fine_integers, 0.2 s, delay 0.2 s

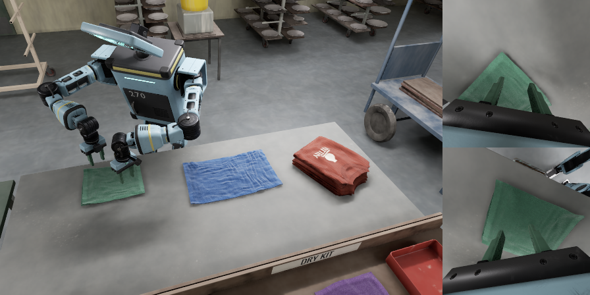R 469 -112 933, 7 -1 -100, -92 38 -7, 50. L 528 88 932, 6 -1 -100, 92 -38 6, 50. Base. Camera 1360 771 2004, -73 -19 -66, -28 96 3
46859,-11176,93299,-17236,25611,-673,4972,52842,8835,93227,25725,17319,696,5024,0,0,0

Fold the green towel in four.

44001,-10339,91022,-13722,27932,-242,4972,54731,5303,91025,28033,13790,497,5024,-3,-18,0
